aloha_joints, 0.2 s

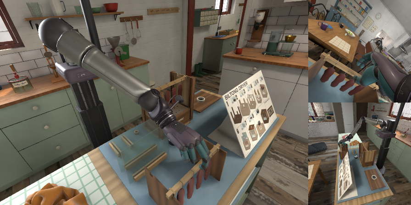R joints 20 80 44 68 31 -28 -70, 806 55 206, 37 0 -93, 93 0 37, 33, tips 15 23 124, 24 71 125, 6 71 125, -10 41 66, -21 39 59. Torso joints 946. Base. Camera 969 -214 597, -68 53 -51, 65 76 -8
[0.342, 1.393, 0.766, 1.187, 0.542, -0.490, -1.223, 0.34, 0.015, 0.023, 0.124, 0.024, 0.071, 0.125, 0.006, 0.071, 0.125, -0.010, 0.041, 0.066, -0.021, 0.039, 0.059, 0.946, 0.000, 0.000, 0.000]

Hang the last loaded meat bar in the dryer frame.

[0.336, 1.435, 0.769, 1.163, 0.498, -0.496, -1.202, 0.28, 0.015, 0.027, 0.124, 0.024, 0.066, 0.125, 0.007, 0.067, 0.125, -0.010, 0.041, 0.066, -0.021, 0.039, 0.059, 0.946, 0.000, 0.000, 0.000]
